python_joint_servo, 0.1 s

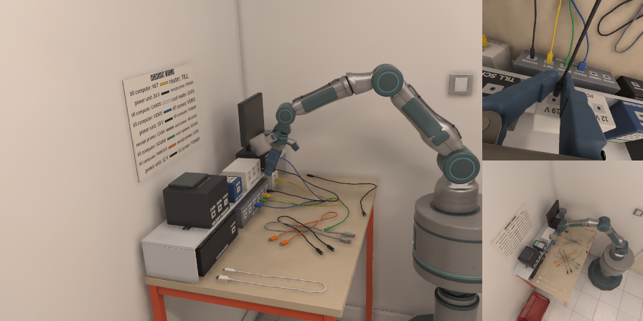R joints -17 33 79 -1 48 13, 701 204 979, 32 8 -94, -10 99 5, 10. Torso joints 79. Base. Camera -34 1744 1594, 46 -83 -31, -88 -46 -8
arm.servo_j([-0.301, 0.578, 1.387, -0.019, 0.839, 0.221])
arm.gripper.move(0.010)
torso.move(0.079)
base.move(0.000, 0.000, 0.000)

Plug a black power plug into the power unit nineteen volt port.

arm.servo_j([-0.299, 0.599, 1.355, -0.023, 0.841, 0.220])
arm.gripper.move(0.006)
